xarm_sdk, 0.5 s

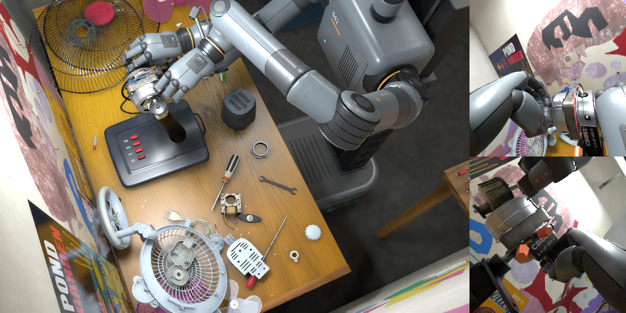R 678 -88 393, 84 -8 -54, 54 18 82, 0, tips 15 45 121, 24 50 124, 6 49 121, -14 43 56. L 621 31 433, 57 3 -82, -65 -60 -47, 0, tips 17 -39 108, 24 -50 109, 6 -44 69, -13 -41 62. Base. Camera 675 587 1384, -16 -35 -93, -94 33 4
right.set_servo_cartesian([677.7, -88.2, 393.3, 123.2, 11.1, 92.0])
right.set_gripper_position(0)
right.move_thumb(15.1, 44.7, 121.4)
right.move_index(23.7, 49.8, 123.9)
right.move_middle(5.6, 49.2, 121.0)
right.move_ring(-13.6, 43.2, 56.2)
left.set_servo_cartesian([621.4, 30.6, 432.8, -149.9, -18.7, -57.8])
left.set_gripper_position(0)
left.move_thumb(17.2, -39.0, 107.6)
left.move_index(24.2, -49.9, 108.9)
left.move_middle(5.6, -44.0, 68.9)
left.move_ring(-13.3, -40.8, 61.6)
base.move(0.0, 0.0, 0.0)

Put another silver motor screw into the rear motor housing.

right.set_servo_cartesian([676.4, -87.2, 395.1, 123.2, 11.3, 92.1])
right.set_gripper_position(1)
right.move_thumb(21.5, 72.5, 105.9)
right.move_index(22.7, 31.9, 114.8)
right.move_middle(5.6, 40.6, 115.7)
right.move_ring(-13.4, 42.6, 56.5)
left.set_servo_cartesian([623.0, 25.7, 432.5, -149.9, -18.8, -57.8])
left.move_thumb(17.2, -41.0, 106.6)
left.move_index(24.2, -48.1, 107.9)
left.move_middle(5.6, -44.0, 69.3)
left.move_ring(-13.2, -40.8, 61.4)
base.move(-0.1, 0.0, 0.0)
